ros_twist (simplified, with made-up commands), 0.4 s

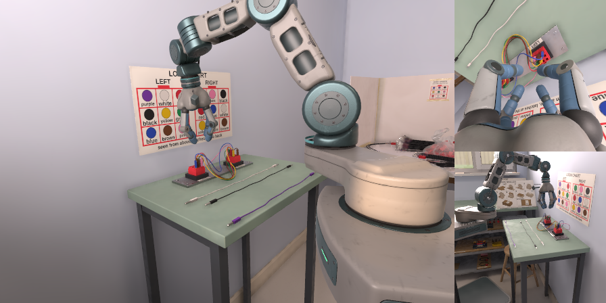R 506 -327 1000, -5 -19 -98, 93 -38 2, 44, tips 0 -32 157, 31 0 157, 0 31 157, -31 0 157. Base. Camera 239 434 1120, 22 -95 -22, -98 -22 -4

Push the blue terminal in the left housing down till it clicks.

twist: {linear: {x: 0.007, y: 0.021, z: -0.081}, angular: {x: -0.06, y: 0.07, z: -0.25}}
gripper: {position: 0.044}
thumb: {thumb_x: 0.000, thumb_y: 0.000, thumb_z: 0.000}
index: {index_x: 0.000, index_y: 0.000, index_z: 0.000}
middle: {middle_x: 0.000, middle_y: 0.000, middle_z: 0.000}
ring: {ring_x: 0.000, ring_y: 0.000, ring_z: 0.000}
cmd_vel: {linear: {x: 0.000, y: 0.000}, angular: {z: 0.000}}
